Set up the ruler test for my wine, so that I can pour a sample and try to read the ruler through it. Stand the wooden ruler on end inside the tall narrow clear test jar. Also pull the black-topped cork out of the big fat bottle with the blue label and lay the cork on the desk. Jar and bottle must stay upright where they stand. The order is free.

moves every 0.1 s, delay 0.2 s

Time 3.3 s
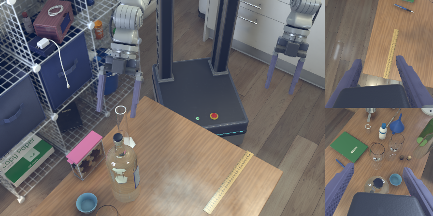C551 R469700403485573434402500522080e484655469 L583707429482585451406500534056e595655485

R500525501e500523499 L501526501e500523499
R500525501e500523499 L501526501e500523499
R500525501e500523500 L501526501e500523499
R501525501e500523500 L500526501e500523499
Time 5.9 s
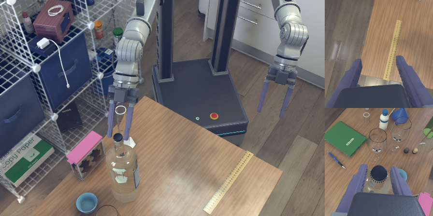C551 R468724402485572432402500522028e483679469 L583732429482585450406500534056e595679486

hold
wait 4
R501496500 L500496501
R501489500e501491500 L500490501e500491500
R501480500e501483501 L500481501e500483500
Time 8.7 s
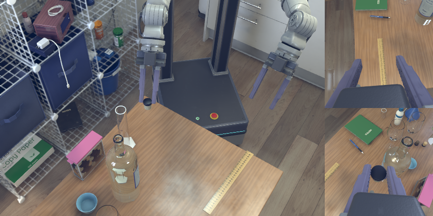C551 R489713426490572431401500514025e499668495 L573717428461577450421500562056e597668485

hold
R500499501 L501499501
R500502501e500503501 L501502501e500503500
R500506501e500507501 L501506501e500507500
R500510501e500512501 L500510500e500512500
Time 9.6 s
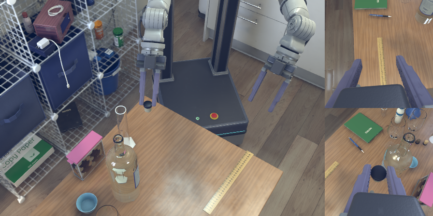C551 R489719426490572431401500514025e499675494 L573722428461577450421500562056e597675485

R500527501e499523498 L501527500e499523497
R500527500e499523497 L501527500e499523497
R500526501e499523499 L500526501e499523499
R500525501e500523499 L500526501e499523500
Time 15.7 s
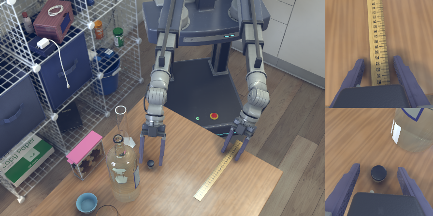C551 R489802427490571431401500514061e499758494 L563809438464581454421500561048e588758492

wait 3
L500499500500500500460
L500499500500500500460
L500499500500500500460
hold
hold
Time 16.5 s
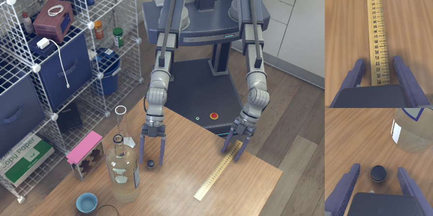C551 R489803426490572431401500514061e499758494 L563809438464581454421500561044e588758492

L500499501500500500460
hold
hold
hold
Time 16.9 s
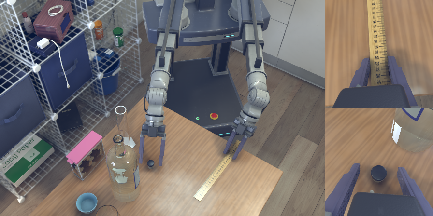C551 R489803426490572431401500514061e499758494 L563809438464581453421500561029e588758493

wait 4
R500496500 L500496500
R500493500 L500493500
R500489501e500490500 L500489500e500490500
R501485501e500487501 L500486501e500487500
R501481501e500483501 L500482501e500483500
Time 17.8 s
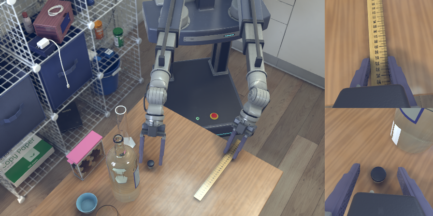C551 R489801426490572431401500514061e499756494 L563806438464581454421500561029e588756492

R500478500e500480500 L500478500e500480500
R500475500e500478501 L501475500e501478501
R500473500e500477502 L501473500e502477502
R501470501e501477504 L500470501e502477503
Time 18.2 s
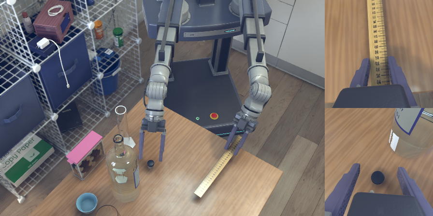C551 R489791426490572431401500514061e499747494 L563797438464581454421500561029e588747492

R500469501e501477504 L500470501e502477503
R500470501e500477503 L500470501e501477502
R500472500e500477501 L500471500e501477501
R501473500e500477500 L500472500e500477500
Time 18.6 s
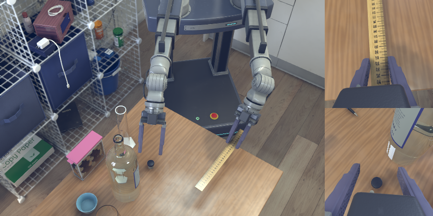C551 R489780426490570430401500514061e499737495 L563786438463580452421500561029e588737493

R501472501e500477501 L501471500e501477501
R500471501e500477502 L501471500e501477501
R500472501e500477501 L500472501e500477501
R500472500e500477500 L500472501e500477501
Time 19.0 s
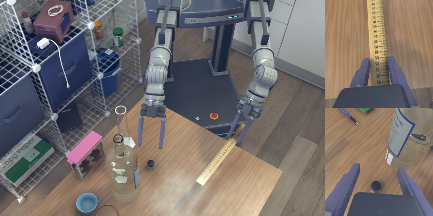C551 R489770426490570429401500514061e499727495 L563776438463580452421500561029e589727493

R500472500e500477501 L500472501e500477501
R500471500e500477501 L501471500e501477501
R501471501e500477501 L500471500e501477501
R501473501e500477500 L500473500e500477500
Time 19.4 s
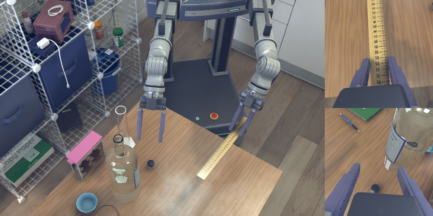C551 R489760426490570429401500514061e499717495 L563766438463580452421500561029e589717493

R500473501e500477500 L500473501e500477500
R500472500e500477500 L500472501e501477501
R500471500e500477501 L500471501e501477501
R501472501e500477501 L501471500e501477501
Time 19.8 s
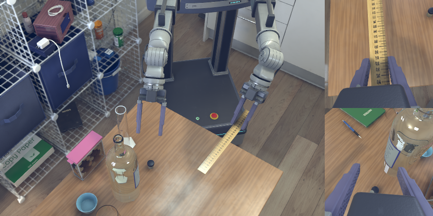C551 R489752426490570430401500514061e499707495 L563758438463580452421500561029e588707493

R501472501e500477501 L501471500e501477501
R500472501e500477501 L500472500e500477501
R500472500e500477500 L500472501e500477501
R500473500e500477500 L500473501e500477501
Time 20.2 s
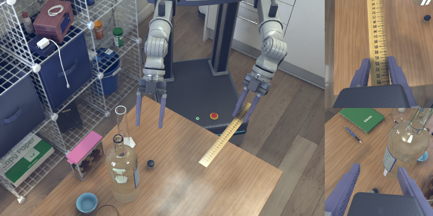C551 R489742426490570429401500514061e499697495 L563747438463580452421500561029e589697493

R501472501e500477501 L501472501e501477501
R501472501e500477501 L500472501e500477500
R500473501e500477501 L500472501e500477500
R500472500e500477501 L500471500e500477501
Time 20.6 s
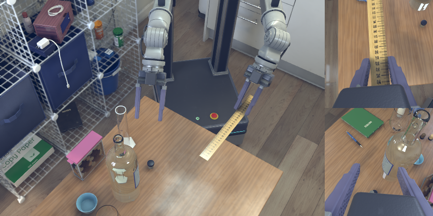C551 R489732426490570430401500514061e499687495 L563738438463580452421500561029e588687493

R500472500e500477501 L501472500e501477500
R501471501e500477501 L501471500e501477501
R501471501e500477501 L500471501e501477501
R500473501e500477500 L500473501e500477500
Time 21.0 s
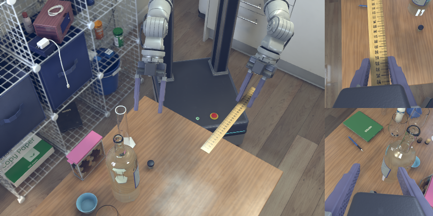C551 R489722426490570430401500514061e499677495 L563728438463580452421500561029e589677493

R500475500e500477499 L500474501e499477499
R500477500e500477498 L500476500e499477498
R501480501e500479498 L500480501e499479498
R501484501e500485500 L501485501e499485499
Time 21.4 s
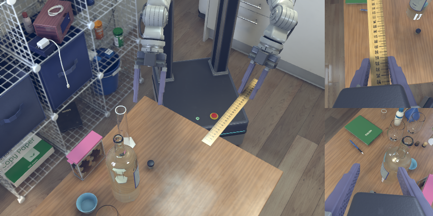C551 R489711426490571431401500514061e499667495 L563717438464581453421500561029e588667493

R500489501e500491500 L501489501e500491500
R500493500e500495500 L501493500e500495500
hold
L500499501
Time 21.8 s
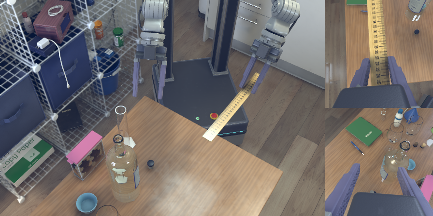C551 R489707426490572431401500514061e499662494 L563713438464581454421500561029e588662492

hold
L500499501
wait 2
R498499501 L495497500500498503500
R493499501 L487495498501494507500
R489499501500501500500 L479493497502490511500
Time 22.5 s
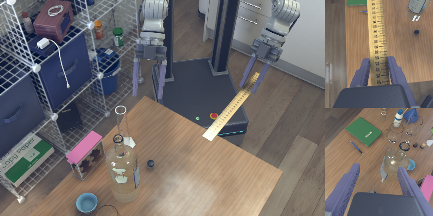C551 R488707426490572431401500514061e498662494 L562713438463580453419498559029e588662492

R486499501500502500500 L474491496503488513500
R486499501 L472491497503488514500
R485499502500501500500 L471490498504489514500
R485499502500501500500 L473490499505489515500
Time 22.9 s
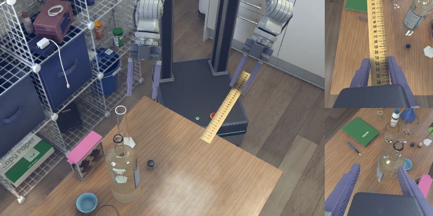C551 R483708426489572431401500516061e495662494 L551710436457575450413480545029e582662493

R486499502500502500500 L473490499505489515500
R486499502 L473491500505489515500
R485499502 L473491501506489514500
R485499502500501500500 L472491502507489514500
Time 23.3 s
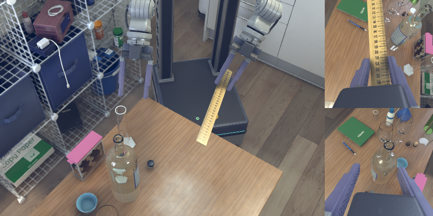C551 R476708427488572431402500518061e490662494 L539707436450570449413459528029e576662493

R485499502500502500500 L473491502507490514500
R485499502 L474491503508490514500
R486499502500501500500 L474491504509490514500
R486499502501501500500 L475491505509491514500
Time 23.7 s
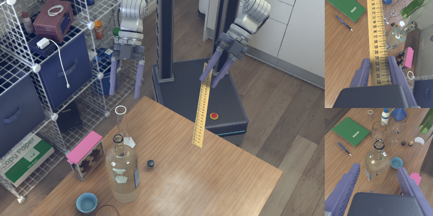C551 R470708428487572432402500519061e485663495 L528704437445565448421440509029e569663494

R486499503500502500500 L475491505509491514500
R486499503 L475492505509491514500
R486498503500501501500 L475493506510491513500
R485499503500501501500 L475493507510492513500
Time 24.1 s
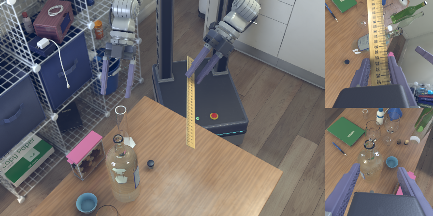C551 R464708429486572432402500521061e481662495 L517701439439561449434426490029e563662495

R485499504500502500500 L476493507511492513500
R486499504 L476493508511492513500
R486499503500501500500 L476493509512492513500
R485499503500501500500 L477494509512492512500
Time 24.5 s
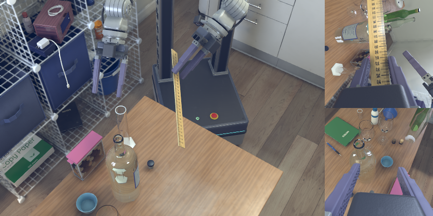C551 R457708430484572433403500523061e476662496 L506699442434557451451418470029e557662496

R486499504500502500500 L477495509512492512500
R486499504 L477495510513492512500
R486499504 L478495511513493512500
R486499504500501500500 L478495511513493511500
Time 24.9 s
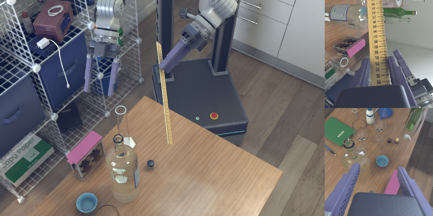C551 R452708431483573433403500525061e471662496 L498697445431555454467419452029e550662498

R486499505500502500500 L478496511514493511500
R486499505 L479496512514493511500
R486499505500502501500 L479496512514493510500
R486499504 L480497513514493510500
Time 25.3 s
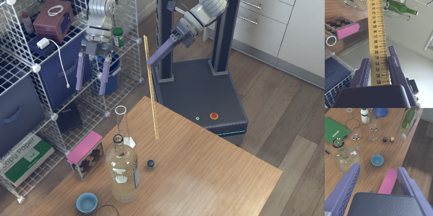C551 R445708433482573434404500527061e467662497 L487696450427553458487428432029e544662500

R486499504500501500500 L480497513515493509500
R486499505500501500500 L480498513515493509500
R486499506500502500500 L480498513515493509500
R486499506 L480498514516493508500
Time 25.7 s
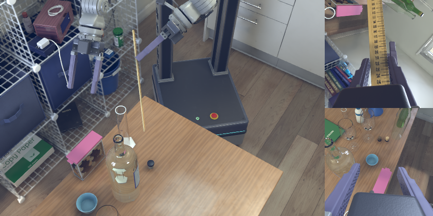C551 R439708434481573434404500528061e462662498 L480696455424552461501441419029e538662502

R486499505500501500500 L482499514516493508500
R486499505500501500500 L482499515516493507500
R487499506500502500500 L482499515516493507500
R488499506 L485499513514494506500
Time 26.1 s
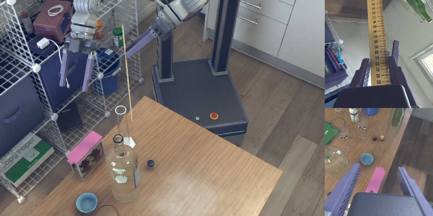C551 R433709436480573435405500530061e457662499 L471696461422553465516463409029e532662504

R491499504 L489499511511496504500
R495499502 L494499507506497503500
L498499503503499501500
R501498501
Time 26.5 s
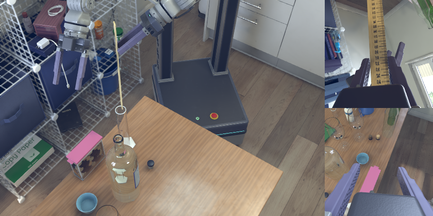C551 R429709438479573435405500531061e454662500 L466696465421553468524479405029e528662506

L502498500500500500500
L502498501
hold
hold
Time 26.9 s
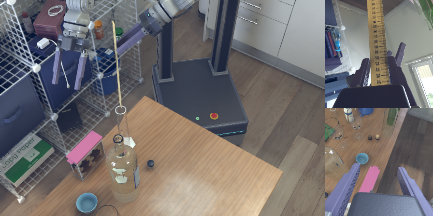C551 R428709438479573435405500531061e454662501 L466696465421553468525480405029e528662506

R502499500
R503499500 L502498500
hold
hold
hold
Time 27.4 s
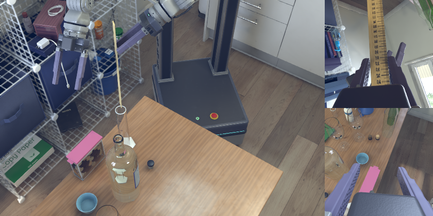C551 R429709438479573435405500531061e454662500 L466696465421553468525480405029e528662506

L501499501
L499501500500500499500
L497502499500499498500
L496503499500499498500
L497503499500500498500
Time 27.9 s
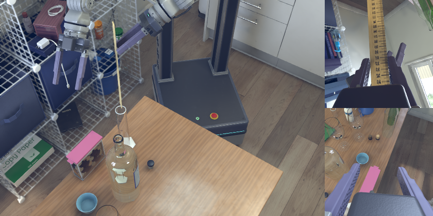C551 R429709438479573435405500531061e454662500 L465697464423554468525479405029e527662506

L497502499501500498500
L497502500501499498500
L498502500
L499500501500500499500
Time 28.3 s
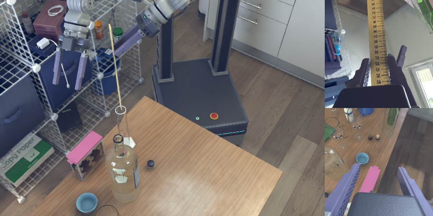C551 R429709438479573435405500531061e454662500 L463698464424557468525480405029e524662506

L500500502
hold
L501499502
L502499501501500500500
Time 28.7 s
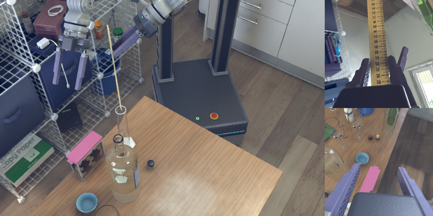C551 R429709438479573435405500531061e454662500 L462699464425558468525479405029e523662506

L502499498502500501500
L503499495503500501500
L503499495
L503499495502500501500
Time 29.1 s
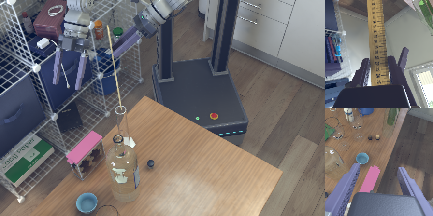C551 R429709438479573435405500531061e454662500 L463699464424558469525482405029e524662504

L502499496503500501500
L502499495503500501500
L503499495502500501500
L503499495502500501500
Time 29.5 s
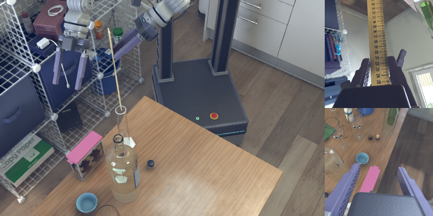C551 R429709438479573435405500531061e454662500 L463699461424558472525486404029e524662501

L503499496503500501500
L503499495503500501500
L504498495502500501500
L503498495502500501500
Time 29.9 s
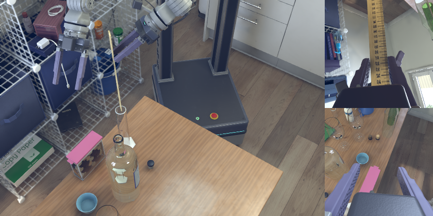C551 R429709438479573435405500531061e454662500 L464699459423558474525490404029e525662497

L503498496502500501500
L503499496503500501500
L503499495503500501500
L503499495503500501500
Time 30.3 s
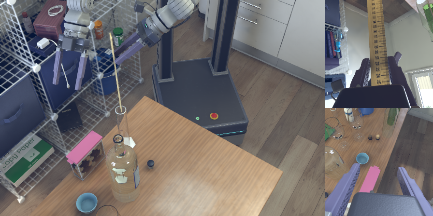C551 R429709438479573435405500531061e454662500 L465699457422558476525493403029e526662494

L503499495
L503499495502500501500
L503498495503500501500
L503498495503500501500
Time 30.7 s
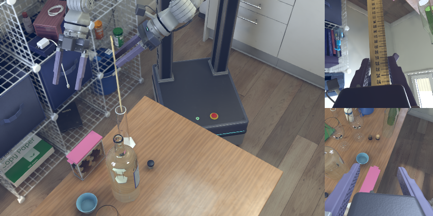C551 R429709438479573435405500531061e454662500 L465699455422558478525497403029e526662491

L502499496
L501499499501500500500
hold
hold
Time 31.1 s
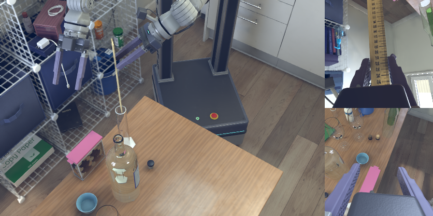C551 R429709438479573435405500531061e454662500 L466699453422559480525500403029e527662488

hold
R501501500 L501501501
R501506500e501507499 L501505500e500507500
R501512501e501513500 L501511500e500513500
R502517501e501518500 L502517500e500518500
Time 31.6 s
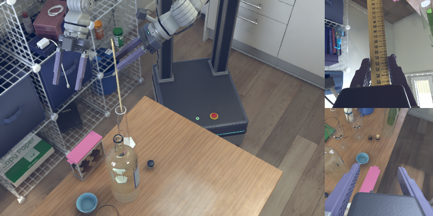C551 R429710438479573435405500531061e454664500 L465701453421559480525500403029e527664488

R501522501e500521499 L502522501e500521500
R501526500e500523497 L501526501e498523500
R501528501e499523496 L501528501e497523500
R501527501e500523497 L501527501e498523500
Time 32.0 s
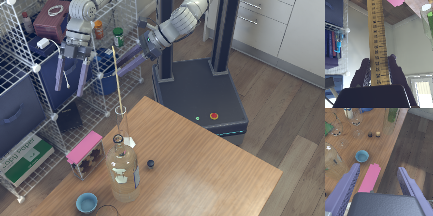C551 R429719438479574436405500531061e454672500 L466710453422559480525500403029e527672488

R501526501e500523498 L502526501e499523500
R501525500e500523498 L501525501e500523500
R501525500e501523499 L501524500e500523500
R502524500e501523499 L501524500e500523500
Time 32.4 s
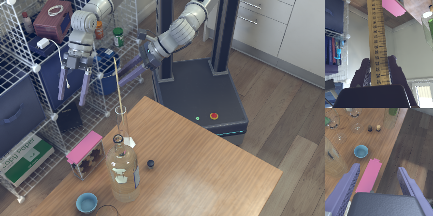C551 R429731438479575437405500531061e454682499 L466721453423560480525500403029e526682488

R502525501e501523499 L502525501e500523500
R501525501e500523499 L502524501e500523500
R501526501e500523499 L501525501e500523500
R501526501e500523499 L501525500e499523500
